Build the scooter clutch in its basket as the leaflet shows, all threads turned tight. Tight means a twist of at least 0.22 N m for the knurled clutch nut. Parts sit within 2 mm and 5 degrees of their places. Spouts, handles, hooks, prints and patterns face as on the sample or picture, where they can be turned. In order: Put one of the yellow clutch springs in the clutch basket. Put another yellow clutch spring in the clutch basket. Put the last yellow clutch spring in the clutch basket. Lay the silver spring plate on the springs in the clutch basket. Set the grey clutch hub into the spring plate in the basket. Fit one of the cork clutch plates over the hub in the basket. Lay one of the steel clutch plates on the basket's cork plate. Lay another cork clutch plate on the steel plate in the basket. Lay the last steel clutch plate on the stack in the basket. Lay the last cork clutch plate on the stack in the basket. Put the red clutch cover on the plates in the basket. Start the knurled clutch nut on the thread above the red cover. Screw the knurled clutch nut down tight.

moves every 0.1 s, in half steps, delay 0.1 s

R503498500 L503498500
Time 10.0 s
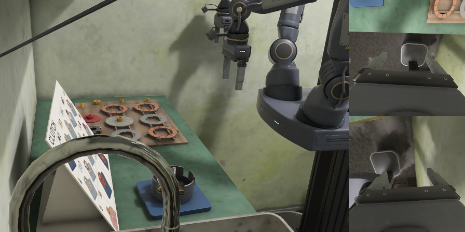C522 R557586690500600500479500598110e630503680 L550588547500600500479500598110e622504530

B503502501
B511506502
B523511503
B534517505
B542522507
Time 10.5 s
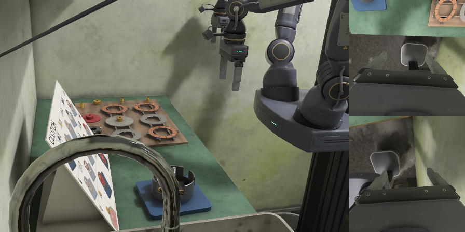C522 R551586686500600500478500598110e626503676 L545588542500600500478500598110e618504526

B549525508
R499500496 L499502496 B553527509
B555528509
B554528509
B553528509
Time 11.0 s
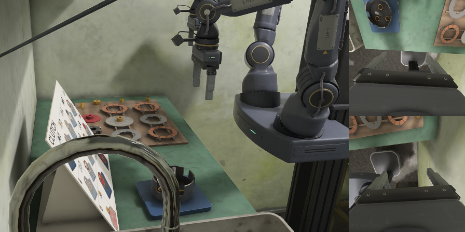C522 R523586662501600500475500597110e600503656 L522589518500600500475500597110e597504506

B548525508
B540520506
B531516505
B521511504
B511506502
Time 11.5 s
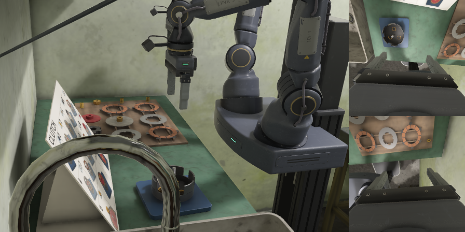C522 R502586642501600500472500596110e578503638 L505589498500600500472500596110e579504487

hold
hold
hold
hold
hold
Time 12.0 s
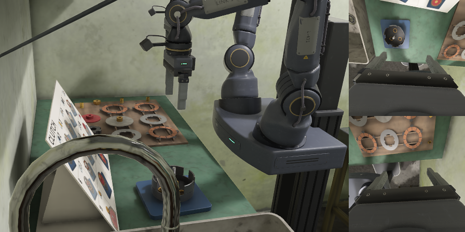C522 R501586641501600500472500596110e576503635 L505588498500600500472500596110e577504485

hold
hold
R491510514500500500460 L519498486500498500500
R478526531500500500460 L538498470500494500500
R466540545500500500460 L556496454500484500500
